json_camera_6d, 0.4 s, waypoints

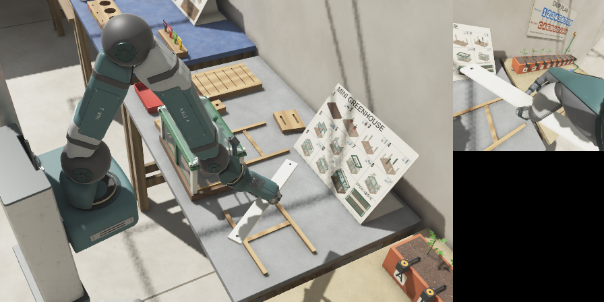R 107 127 1279, 14 43 89, 90 31 -29, 21, tips 15 21 124, 16 69 125, 6 45 62. Base. Camera 1233, 5 -73 -68
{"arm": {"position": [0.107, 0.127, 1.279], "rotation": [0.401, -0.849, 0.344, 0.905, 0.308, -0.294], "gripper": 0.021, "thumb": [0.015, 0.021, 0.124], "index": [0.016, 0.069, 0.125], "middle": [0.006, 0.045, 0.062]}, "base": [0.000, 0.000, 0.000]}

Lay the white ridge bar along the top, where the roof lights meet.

{"arm": {"position": [0.059, 0.032, 1.383], "rotation": [0.102, -0.915, 0.391, 0.995, 0.086, -0.059], "gripper": 0.006, "thumb": [0.017, 0.037, 0.121], "index": [0.017, 0.053, 0.121], "middle": [0.006, 0.045, 0.062]}, "base": [0.000, 0.000, 0.000]}
